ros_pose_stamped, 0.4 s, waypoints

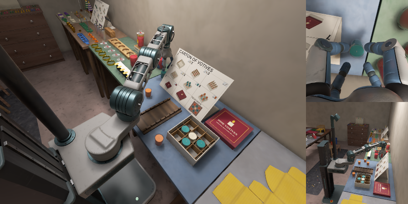R 709 275 110, 1 1 -100, 68 73 1, 53, tips 0 -36 157, 35 0 157, 0 36 158, -36 0 158. Base. Camera 18 -337 694, 48 49 -73, 74 -67 4
pose: {position: {x: 0.7085, y: 0.2747, z: 0.1103}, orientation: {x: 0.366, y: 0.931, z: 0.005, w: 0.005}}
gripper: {position: 0.0526}
thumb: {thumb_x: 0.0000, thumb_y: -0.0357, thumb_z: 0.1569}
index: {index_x: 0.0354, index_y: 0.0000, index_z: 0.1571}
middle: {middle_x: 0.0000, middle_y: 0.0359, middle_z: 0.1578}
ring: {ring_x: -0.0361, ring_y: 0.0000, ring_z: 0.1577}
base: {forward: 0.0000, left: 0.0000, turn_left: 0.000}

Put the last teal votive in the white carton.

pose: {position: {x: 0.7175, y: 0.2703, z: 0.1058}, orientation: {x: 0.368, y: 0.930, z: 0.009, w: 0.008}}
gripper: {position: 0.0523}
thumb: {thumb_x: 0.0000, thumb_y: -0.0349, thumb_z: 0.1568}
index: {index_x: 0.0348, index_y: 0.0000, index_z: 0.1570}
middle: {middle_x: 0.0000, middle_y: 0.0358, middle_z: 0.1578}
ring: {ring_x: -0.0360, ring_y: 0.0000, ring_z: 0.1577}
